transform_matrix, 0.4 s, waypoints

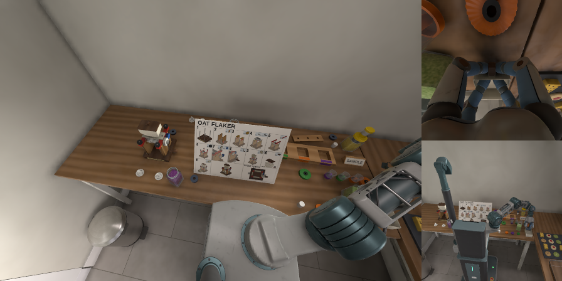R 317 -559 36, -33 0 -95, -67 -70 23, 18, tips 0 -20 156, 20 0 157, 0 17 155, -17 0 155. Base. Head 10 55. Camera 11 175 768, 56 10 -82, 17 -98 0
matrix: 0.667 -0.670 -0.327 0.317 -0.709 -0.705 -0.003 -0.559 -0.228 0.234 -0.945 0.036; gripper: 0.018; thumb: 0.000 -0.020 0.156; index: 0.020 0.000 0.157; middle: 0.000 0.017 0.155; ring: -0.017 0.000 0.155
base: 0.000 0.000 0.000
head: 0.175 0.961

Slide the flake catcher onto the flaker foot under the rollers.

matrix: 0.669 -0.671 -0.320 0.315 -0.709 -0.705 -0.003 -0.558 -0.224 0.228 -0.948 0.055; gripper: 0.002; thumb: 0.000 -0.014 0.154; index: 0.010 -0.001 0.152; middle: 0.001 0.014 0.154; ring: -0.013 -0.001 0.153
